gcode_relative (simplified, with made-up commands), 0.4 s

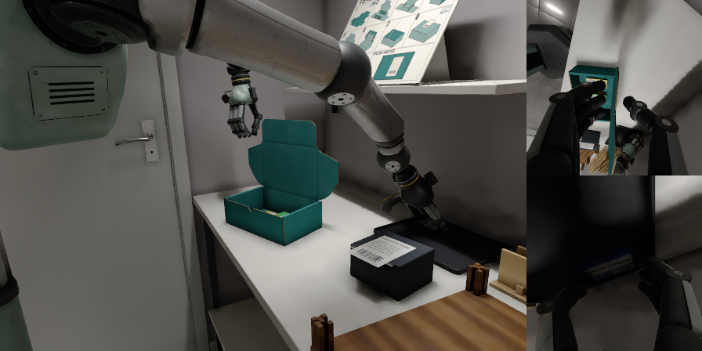R 799 -385 810, 53 -28 -80, 65 73 18, 70, tips 0 -43 145, 23 36 147, 0 45 147, -23 45 147. L 650 142 1037, 0 -13 -99, 100 -5 0, 25, tips 0 23 145, 23 -21 147, 0 -20 146, -23 -21 147. Base. Camera -128 -653 1186, 70 67 -26, 68 -73 -6

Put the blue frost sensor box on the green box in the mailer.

T1 G91 G1 X-2.0 Y0.6 Z20.3 A0.0 B0.0 C0.0 S55.5
T1 M100 (thumb) 0.0 0.0 -1.1
T2 G91 G1 X0.2 Y-0.3 Z-0.1 A0.0 B0.0 C0.0 S25.6
